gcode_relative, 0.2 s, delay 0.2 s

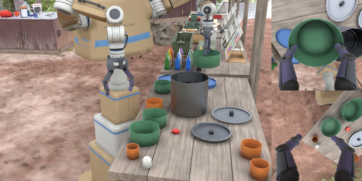R 440 -278 251, 0 0 -100, 17 98 0, 86, tips 0 -51 146, 0 51 147. L 354 356 281, 0 1 -100, 54 -84 -1, 110, tips 0 61 148, 0 -66 148. Base. Camera 1480 -935 722, -76 54 -36, 59 81 -3

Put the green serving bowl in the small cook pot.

T1 G91 G1 X0.2 Y-0.8 Z-0.3 A0.0 B0.0 C0.0 S85.7
T2 G91 G1 X3.3 Y-31.3 Z0.7 A0.1 B0.3 C-4.0 S126.0
